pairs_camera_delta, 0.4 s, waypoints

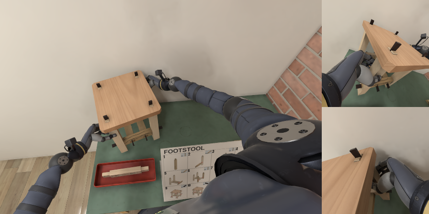R -113 -105 849, -81 47 36, -18 -77 61, 31, tips 15 24 124, 21 68 126, 3 71 125, -13 68 121, -28 67 109. L -218 108 684, 83 -1 55, 38 73 -57, 30, tips 14 -24 124, 19 -68 126, 4 -69 126, -13 -68 122, -28 -64 109. Base. Head -32 52. Camera 833, 0 -61 -79

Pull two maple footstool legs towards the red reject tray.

R: position x=-2 y=-1 z=-5 rotation rx=+0.1 ry=+0.1 rz=+0.4 grip=-15 thumb thumb_x=+8 thumb_y=+32 thumb_z=-12 index index_x=-1 index_y=-22 index_z=-8 middle middle_x=+0 middle_y=-9 middle_z=-3 ring ring_x=+1 ring_y=-3 ring_z=-1 little little_x=+0 little_y=+0 little_z=+0 | L: position x=-5 y=-1 z=-4 rotation rx=+0.0 ry=+0.2 rz=+0.2 grip=-15 thumb thumb_x=+7 thumb_y=-35 thumb_z=-13 index index_x=+0 index_y=+20 index_z=-7 middle middle_x=+0 middle_y=+11 middle_z=-3 ring ring_x=+1 ring_y=+5 ring_z=-1 | base forward=+0 left=+0 turn_left=+0.1
